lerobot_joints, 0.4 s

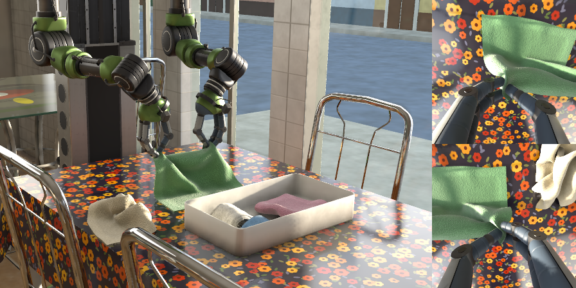R joints -15 -7 98 39 -81 102, 408 -65 913, 0 0 -100, 0 -100 0, 0, tips 0 -11 144, 12 3 146, -12 4 147. L joints -6 -8 99 39 -87 95, 408 117 913, 0 1 -100, 0 -100 -1, 0, tips 0 10 144, 12 -6 147, -12 -5 147. Torso joints 804. Base. Camera 1882 -880 1391, -79 55 -26, 57 82 2
{"right_j1.pos": -14.6, "right_j2.pos": -6.7, "right_j3.pos": 97.5, "right_j4.pos": 39.0, "right_j5.pos": -81.0, "right_j6.pos": 101.8, "right_grip.pos": 0, "right_thumb_x.pos": 0.0, "right_thumb_y.pos": -10.9, "right_thumb_z.pos": 144.3, "right_index_x.pos": 11.5, "right_index_y.pos": 2.6, "right_index_z.pos": 145.7, "right_middle_x.pos": -11.5, "right_middle_y.pos": 3.8, "right_middle_z.pos": 146.6, "left_j1.pos": -6.0, "left_j2.pos": -7.9, "left_j3.pos": 98.8, "left_j4.pos": 39.5, "left_j5.pos": -86.9, "left_j6.pos": 95.1, "left_grip.pos": 0, "left_thumb_x.pos": 0.0, "left_thumb_y.pos": 9.9, "left_thumb_z.pos": 144.3, "left_index_x.pos": 11.5, "left_index_y.pos": -6.4, "left_index_z.pos": 146.5, "left_middle_x.pos": -11.5, "left_middle_y.pos": -5.0, "left_middle_z.pos": 146.7, "t1.pos": 803.7, "forward.pos": 0.0, "left.pos": 0.0, "turn_left.pos": 0.0}

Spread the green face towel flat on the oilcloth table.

{"right_j1.pos": -17.1, "right_j2.pos": -12.6, "right_j3.pos": 95.2, "right_j4.pos": 39.9, "right_j5.pos": -73.1, "right_j6.pos": 98.5, "right_grip.pos": 0, "right_thumb_x.pos": 0.0, "right_thumb_y.pos": 14.4, "right_thumb_z.pos": 129.9, "right_index_x.pos": 11.5, "right_index_y.pos": -16.5, "right_index_z.pos": 135.0, "right_middle_x.pos": -11.5, "right_middle_y.pos": -17.7, "right_middle_z.pos": 134.8, "left_j1.pos": -6.9, "left_j2.pos": -13.9, "left_j3.pos": 96.4, "left_j4.pos": 40.0, "left_j5.pos": -79.9, "left_j6.pos": 90.4, "left_grip.pos": 0, "left_thumb_x.pos": 0.0, "left_thumb_y.pos": -15.1, "left_thumb_z.pos": 130.2, "left_index_x.pos": 11.5, "left_index_y.pos": 15.1, "left_index_z.pos": 135.0, "left_middle_x.pos": -11.5, "left_middle_y.pos": 16.8, "left_middle_z.pos": 134.5, "t1.pos": 803.7, "forward.pos": 0.1, "left.pos": 0.0, "turn_left.pos": 0.0}
